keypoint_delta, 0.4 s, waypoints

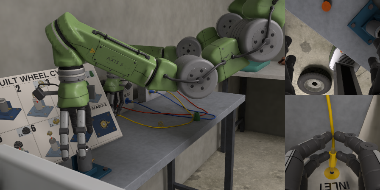R -142 396 1214, -7 99 -7, -52 -10 -85, 1, tips 18 -7 148, 18 10 148, -18 13 145, -18 -12 145. L -166 286 665, 0 100 0, -6 0 100, 126, tips 18 74 147, 18 -74 147, -18 -74 147, -18 74 147. Base. Camera 453, -1 26 97, 100 4 0

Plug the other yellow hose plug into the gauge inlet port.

R490499508494499498499500505t500527483i500461474m500468481r500531482 L501500500 B500500500
